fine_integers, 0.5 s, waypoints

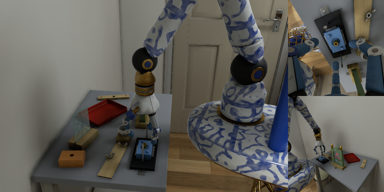R 333 212 91, 0 0 -100, 84 -54 0, 74, tips 0 -51 145, 36 21 147, -37 21 147. Base. Camera 29 888 608, 37 -81 -46, -91 -41 0
33342,21150,9075,-27539,-15065,-60,7396,0,-5133,14538,3581,2092,14657,-3663,2084,14668,0,0,0

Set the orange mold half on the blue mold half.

37851,23972,11726,-28445,-13305,-7,8167,0,-4924,14618,4213,2416,14647,-4268,2461,14665,36,20,-1
